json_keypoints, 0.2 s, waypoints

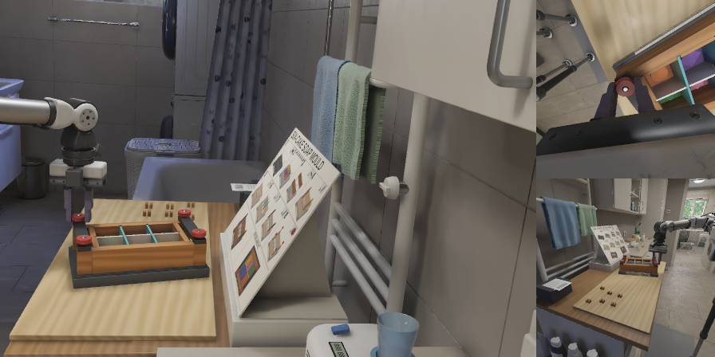R 537 -125 113, 0 0 -100, 100 -9 0, 28. Camera 760 -1424 552, 14 96 -25, 99 -13 7
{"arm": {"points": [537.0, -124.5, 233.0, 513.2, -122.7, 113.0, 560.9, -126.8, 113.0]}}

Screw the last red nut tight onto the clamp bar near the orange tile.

{"arm": {"points": [536.5, -123.7, 233.0, 508.8, -109.2, 113.0, 564.3, -138.7, 113.1]}}
